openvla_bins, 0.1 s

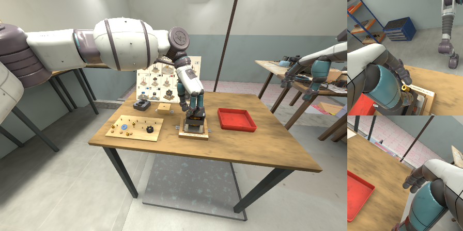R 488 -104 459, 0 79 61, 13 -60 79, 90, tips 22 3 153, 34 113 155, 9 113 154. L 58 -24 486, -2 79 62, -62 -50 61, 16, tips 21 -40 154, 34 -75 154, 9 -76 155. Base. Head 4 38. Camera 419, 0 -79 -61

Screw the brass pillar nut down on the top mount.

128 128 128 128 128 128 193 128 128 128 128 128 128 128 128 128 128 128 127 128 96 103 33 128 128 128 128 128 128 128 128 128 128 128 128 128 128
